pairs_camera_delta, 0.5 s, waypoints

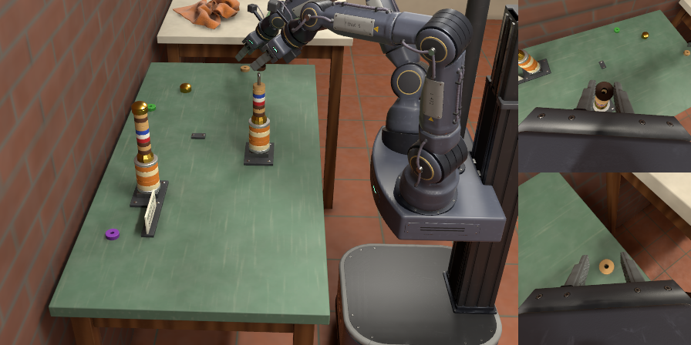R -49 -403 2284, -53 42 74, 58 -46 67, 51. L 1 -280 1710, -62 38 69, 50 -49 71, 29. Base. Camera 1760, 0 -83 -56

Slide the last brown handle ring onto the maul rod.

L: position x=+2 y=+15 z=+9 grip=-29 | base forward=+0 left=+0 turn_left=+0.0
